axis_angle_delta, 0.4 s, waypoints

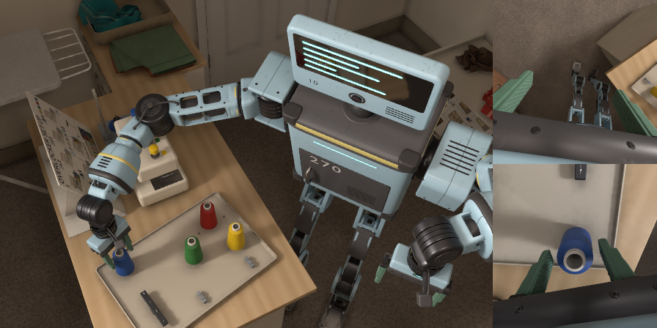R 531 -475 93, 3 21 -98, 99 -11 1, 63. L 388 254 406, 1 -1 -100, 7 -100 1, 110. Base. Camera 961 176 1430, -54 -30 -79, -50 87 1

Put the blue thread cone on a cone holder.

right position: 0.0 0.0 -0.1; rotation: -0.57 -0.78 0.25 0.1; gripper: 2.3
base: 0.0 0.0 0.0
